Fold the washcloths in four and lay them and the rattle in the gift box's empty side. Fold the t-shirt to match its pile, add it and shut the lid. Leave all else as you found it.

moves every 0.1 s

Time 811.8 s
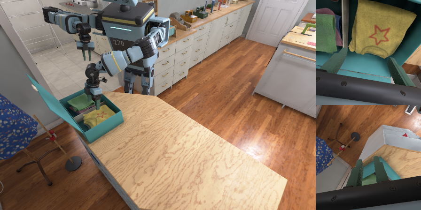C544 R369642518485598485596518523024e311579563 L402665422481596481570500428090e482593460

L504517485503500498500
L504518487502500498500
L502520490502500498500
L502520491501500498500
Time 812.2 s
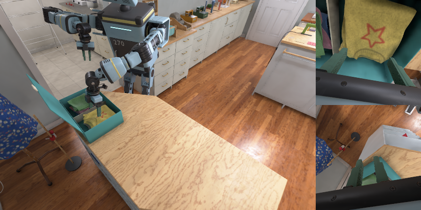C544 R370642518485598485596518523024e311579563 L403673416484598485570501428090e477601461

L502521491501500498500
L501521492501500498500
L500521494501500499500
L499517496
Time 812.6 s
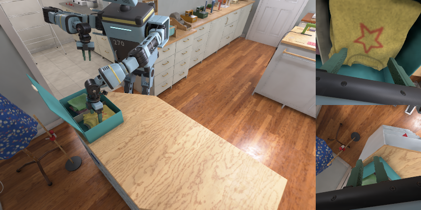C544 R369642518485598486596518523024e311579563 L403682413486598487570500428090e472609464

L499513498
L500506500
hold
hold
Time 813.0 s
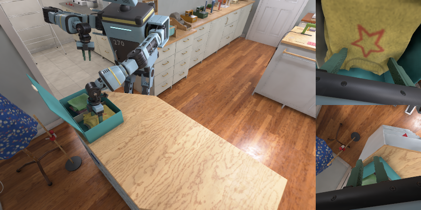C544 R369642518485598485596518523024e311579563 L403686412486598487570500428090e470611465

hold
L499501500
L499502500
L500503500
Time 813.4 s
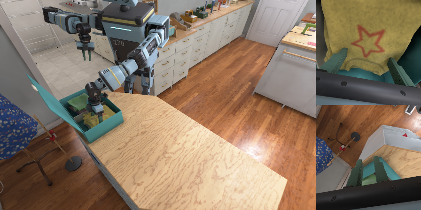C544 R369642518485598485596518523024e311579563 L403686412486598487570500428090e470612465

hold
hold
hold
L500502500
L500503500
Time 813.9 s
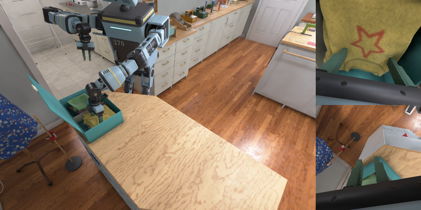C544 R369642518485598485596518523024e311579563 L403687412486598487570500428090e470612465

hold
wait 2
L500502500
L500504500
hold
